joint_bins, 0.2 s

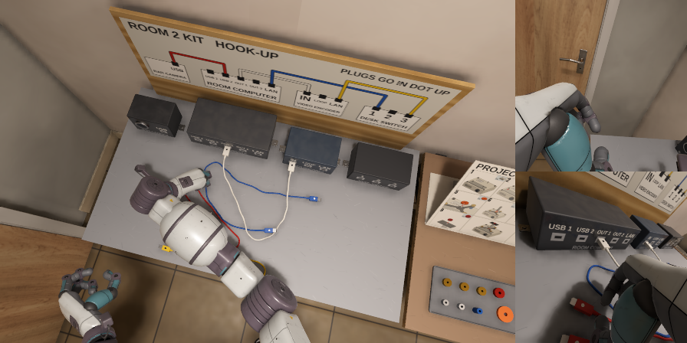R joints 48 5 -29 64 -15 -108 106, 778 -186 13, 4 0 -100, 0 -100 0, 8, tips 24 38 133, 26 79 135, 8 54 93. L joints 32 30 -39 134 -9 -99 115, 608 106 273, 61 -39 -69, -54 -84 0, 14, tips 24 -34 134, 26 -82 136, 9 -55 93. Torso joints 556. Base. Camera 430 -249 1160, 25 -13 -96, -46 -89 0

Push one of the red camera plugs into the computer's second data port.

129 126 128 121 127 133 130 17 128 128 128 128 128 128 128 128 128 128 128 128 128 128 128 128 29 128 128 128 128 128 128 128 128 128 128 128 128 128
